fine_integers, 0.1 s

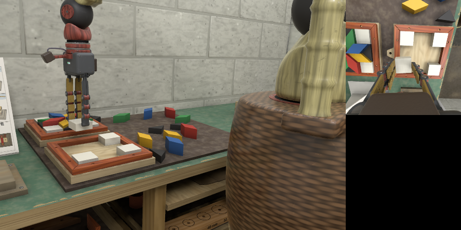R 588 252 977, 0 0 -100, -100 10 0, 48. Base. Camera -138 673 1186, 65 -73 -23, -74 -67 5
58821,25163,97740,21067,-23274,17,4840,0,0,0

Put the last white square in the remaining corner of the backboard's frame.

58418,28456,96785,20163,-24107,-101,3956,7,8,2
